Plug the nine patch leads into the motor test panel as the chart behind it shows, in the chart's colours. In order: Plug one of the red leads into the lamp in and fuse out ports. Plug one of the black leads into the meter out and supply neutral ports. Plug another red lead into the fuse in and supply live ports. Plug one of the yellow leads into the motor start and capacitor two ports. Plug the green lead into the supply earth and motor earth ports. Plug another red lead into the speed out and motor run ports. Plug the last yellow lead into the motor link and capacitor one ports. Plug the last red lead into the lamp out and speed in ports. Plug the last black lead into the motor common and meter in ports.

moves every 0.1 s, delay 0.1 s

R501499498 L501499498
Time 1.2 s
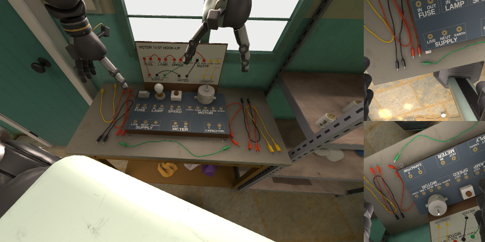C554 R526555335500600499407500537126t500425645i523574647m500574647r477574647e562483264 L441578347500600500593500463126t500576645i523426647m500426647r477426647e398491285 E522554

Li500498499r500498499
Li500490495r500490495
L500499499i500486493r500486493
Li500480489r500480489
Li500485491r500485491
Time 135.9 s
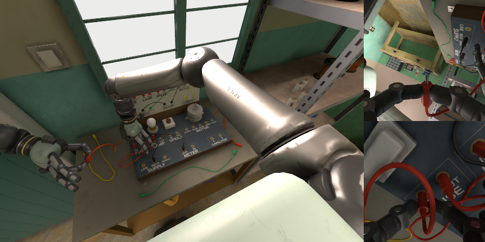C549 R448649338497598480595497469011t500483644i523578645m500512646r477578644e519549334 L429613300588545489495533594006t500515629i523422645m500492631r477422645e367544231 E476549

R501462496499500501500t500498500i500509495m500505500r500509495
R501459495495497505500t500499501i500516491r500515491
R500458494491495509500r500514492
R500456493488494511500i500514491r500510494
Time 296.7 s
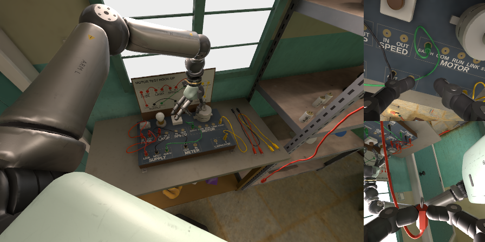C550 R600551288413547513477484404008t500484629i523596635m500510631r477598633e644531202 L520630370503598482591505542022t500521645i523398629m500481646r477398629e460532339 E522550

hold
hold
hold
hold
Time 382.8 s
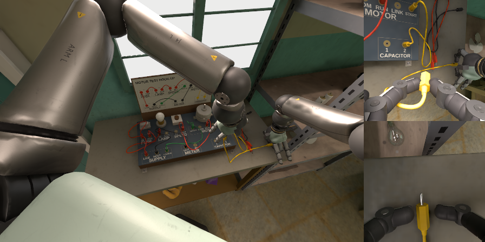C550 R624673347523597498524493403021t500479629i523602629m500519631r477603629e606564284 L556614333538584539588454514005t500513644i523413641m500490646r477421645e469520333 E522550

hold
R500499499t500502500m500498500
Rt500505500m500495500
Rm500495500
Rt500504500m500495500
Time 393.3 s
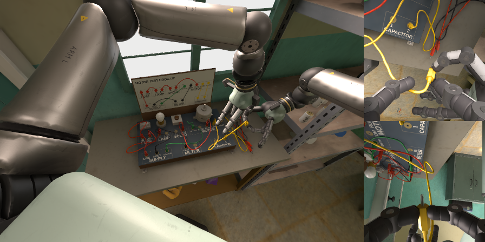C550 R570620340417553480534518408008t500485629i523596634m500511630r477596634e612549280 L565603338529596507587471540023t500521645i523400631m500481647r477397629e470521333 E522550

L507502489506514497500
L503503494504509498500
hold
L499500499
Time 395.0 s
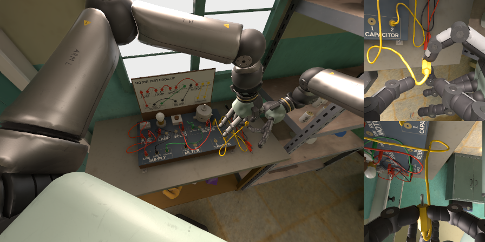C550 R571620340417553480534518408007t500485629i523596634m500511630r477596634e612549280 L569609337536593509590463521022t500521645i523400631m500481646r477397629e470525335 E522550

L502510504
R499499498 L501505501
hold
hold
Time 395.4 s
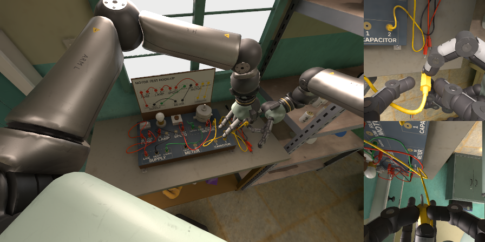C550 R570620340417553480534518408007t500485629i523596634m500511630r477596634e612549280 L570614339536593509590463521022t500521645i523400631m500481646r477397629e471528335 E522550

Lt500498500i500497498m500501500
Rt500504498m500496499 Lt500495500m500504500
hold
Lt500495500m500504500
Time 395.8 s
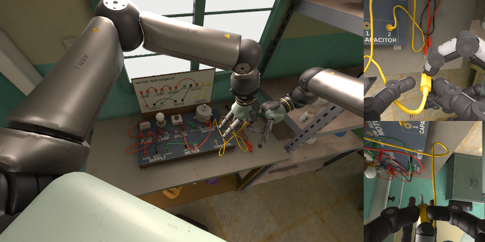C550 R570620340417553480534518408007t500485629i523596634m500511631r477596634e612549280 L570614339536593509590463521018t500518645i523398630m500483646r477397629e472528335 E522550

Lt500495500m500505500
Rm500494497 Lt500495500
Lt500495500m500505500
Lt500495498m500507497
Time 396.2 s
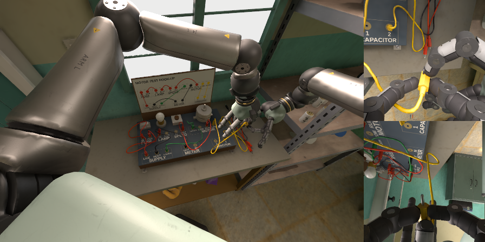C550 R570620340417553480534518408007t500486629i523596634m500511631r477596634e612549280 L570614339536593509590463521010t500514645i523398629m500486647r477397629e472528335 E522550

Lt500485493i500505504m500523488r500505504
Lt500476486i500506505m500536477r500506505
Lt500473484i500506505m500539474r500506505
Li500506505r500506505
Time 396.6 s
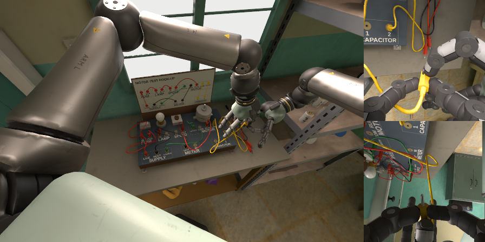C550 R570620340417553480534518408007t500486629i523596634m500511631r477596634e612549280 L570614339536593509590463521006t500512644i523402633m500488646r477402633e472528335 E522550

Li500506505r500506505
Li500507505r500507505
Li500507504r500507504
Li500506504r500506504
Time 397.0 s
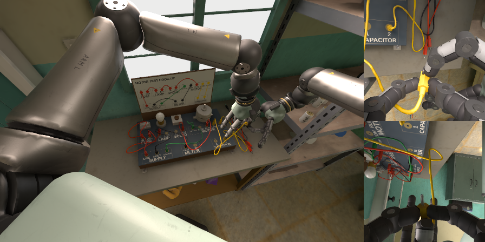C550 R570620340417553480534518408006t500486629i523596634m500510631r477596634e612549280 L570614339536593509590463521005t500512644i523408638m500488646r477408637e472528335 E522550

Li500507504r500507504
Li500507504r500507504
Li500504502r500504502
Li500503501m500539474r500503502
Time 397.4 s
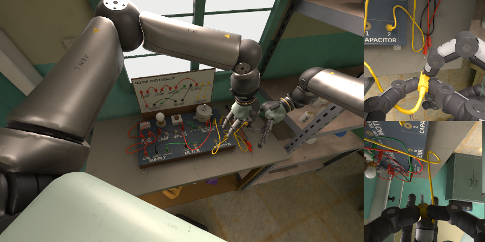C550 R570620340417553480534518408006t500486629i523596634m500510631r477596634e612549280 L570614339536593509590463521005t500512644i523417643m500488646r477417643e472528335 E522550

Li500503501r500503501
Rt500501499m500497498
Rt500499500m500500501 Li500503501r500501500
Rm500501500 Lr500502501
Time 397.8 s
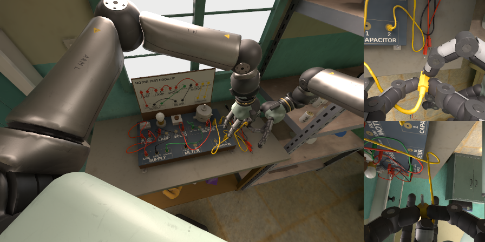C550 R570620340417553480534518408007t500486629i523596634m500511631r477596634e612549280 L570614339536593509590463521005t500512644i523420644m500488646r477420644e472528335 E522550

Rt500499500m500501500
Rt500499500m500501499
Rt500498500m500502500
Rt500495500i500501499m500506500r500501499
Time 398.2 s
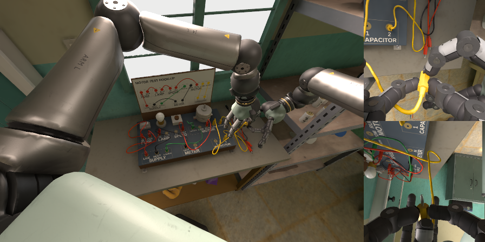C550 R570620340417553480534518408009t500485629i523596634m500512631r477596634e612549280 L570614339536593509590463521005t500511644i523422645m500488646r477422645e472528335 E522550

Rt500494500i500504497m500507500r500504497
Rt500496500i500505496r500505497
Ri500505497r500504497
Ri500504497r500503498
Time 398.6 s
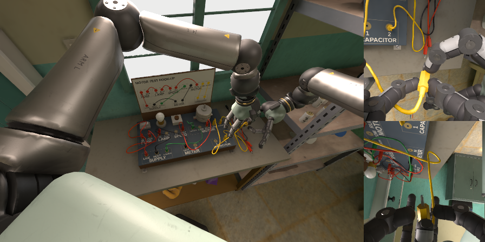C550 R570620340417553480534518408020t500480629i523598632m500518631r477599632e612549280 L570614339536593509590463521005t500511644i523422645m500488646r477422645e472528335 E522550

Rr500501499
Rr500504497
Rr500502498
hold
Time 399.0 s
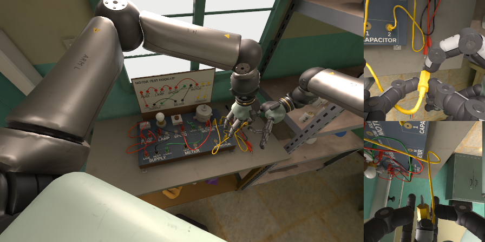C550 R570620340417553480534518408022t500479629i523602629m500519631r477601631e612549280 L570614339536593509590463521005t500511644i523422645m500488646r477422645e472528335 E522550

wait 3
R498499498
hold
hold
R500500498 L498498499
R508502501 L492494501
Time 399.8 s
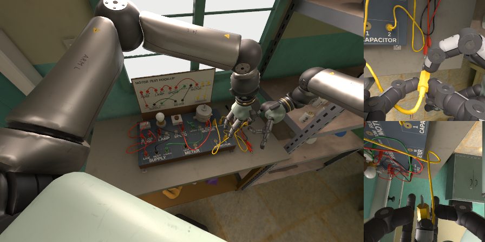C550 R570620340417553480534518408022t500479629i523602629m500519631r477602629e612549280 L570614339536593509590463521005t500511644i523422645m500488646r477422645e472528335 E522550

R516503505499501499500 L484491503
R515502505495504495500 L476495507497500503500
R512501504491508491500 L470502511493499506500e486499502
R511501503490510489500 L468514514492498508500e490504503
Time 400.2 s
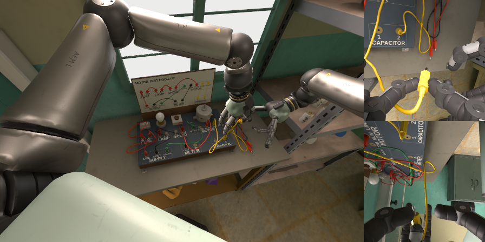C550 R577621342419556481531512406022t500479629i523602629m500519631r477602629e609549282 L563612342533594507591466523005t500511644i523422645m500488646r477422645e466527336 E522550

R512502502490510488500 L469524514492499508500e496511504
R512504500490510488500 L477535511492499509500e506517504
R513505499490510488500e496497503 L484541507492498509500
R513506496490511489500 L491542503492498509500
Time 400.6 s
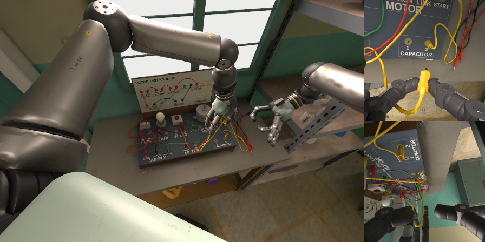C550 R582623344427566483516492402022t500479629i523602629m500519631r477602629e607547284 L551625347521598495594481528005t500511644i523422645m500488646r477422645e464530337 E522550

R513508493490512489500 L495541502493499509500
R509512492491512489500e508502495 L497535501493499508500
R506514492492512489500e512503492 L498531501493498508500
R505515492492512489500e511503493 L499525500
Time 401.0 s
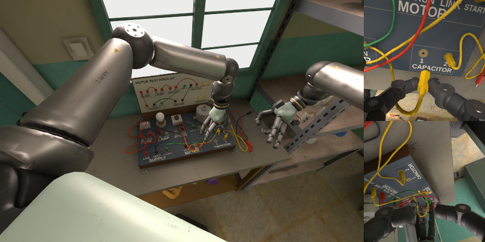C550 R588628342436575485496477403022t500479629i523602629m500519631r477602629e609546281 L549641348509598484595497532005t500511644i523422645m500488646r477422645e474540337 E522550

R504516493492512489500e509503495 L499519499499500502500
R502517494493513489500e508505494 L498511499
R502516495494514489500
R502517495494514489500
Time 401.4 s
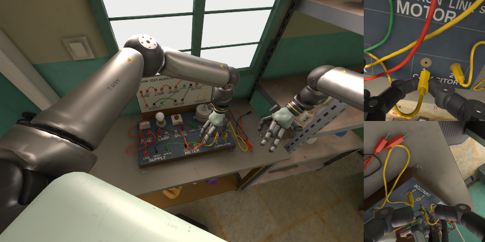C550 R590635340446583487474469409022t500479629i523602629m500519631r477602629e615547277 L549649348506598482595501532005t500511644i523422645m500488646r477422645e480546336 E522550

R502517496494514490500
R501516497495514490500
R501517496495514490500
R501517496495515490500
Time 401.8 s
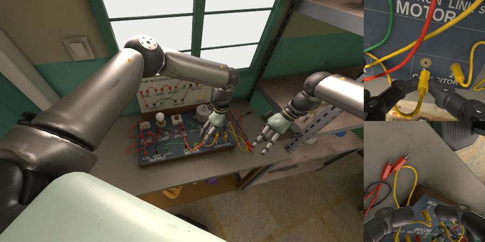C550 R592643339457590490450467420022t500479629i523602629m500519631r477602629e619551274 L549649348506598482595501532005t500511644i523422645m500488646r477422645e480546336 E522550

R500516497496515490500
R500515497497515490500
R500514497497515490500
R500513498497515490500
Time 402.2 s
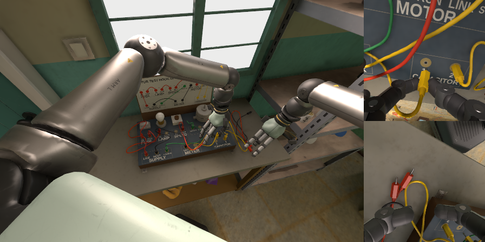C550 R593651338468595492429471436022t500479629i523602629m500519631r477602629e620555273 L549649348506598482595500532005t500511644i523422645m500488646r477422645e480546336 E522550

R499513498498515491500
R499513498499516491500
R499511498499516491500
R498510499499516491500
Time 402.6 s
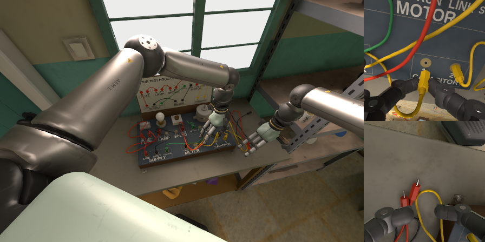C550 R593657338480598495413481456022t500479629i523602629m500519631r477602629e621558272 L549649348506598482595500532005t500511644i523422645m500488646r477422645e480546336 E522550

R498511499500514492500
R499514499500509494500
R499517498
R499512498
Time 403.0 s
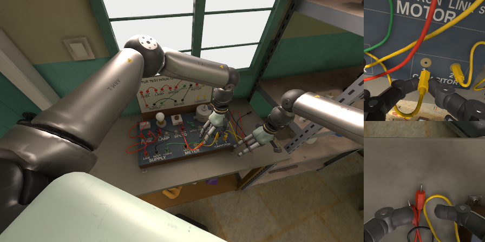C550 R593664338490599497405489471022t500479629i523602629m500519631r477602629e619563274 L549649348506598482595500532005t500511644i523422645m500488646r477422645e480546336 E522550

R500504499
hold
hold
R497502498500504500500 L499502500499500502500
